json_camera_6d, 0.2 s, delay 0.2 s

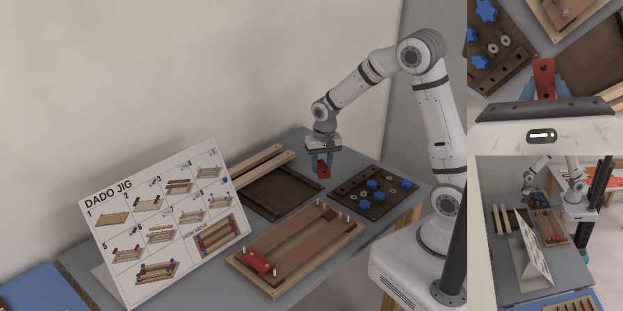R 292 40 1697, 4 83 56, -99 12 -12, 37. Base. Camera 1922, -4 -84 -55
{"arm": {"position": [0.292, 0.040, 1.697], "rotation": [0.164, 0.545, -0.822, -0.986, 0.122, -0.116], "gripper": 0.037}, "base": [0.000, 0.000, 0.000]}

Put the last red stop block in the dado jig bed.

{"arm": {"position": [0.299, 0.089, 1.624], "rotation": [0.457, 0.478, -0.750, -0.889, 0.281, -0.362], "gripper": 0.000}, "base": [0.000, 0.000, 0.000]}
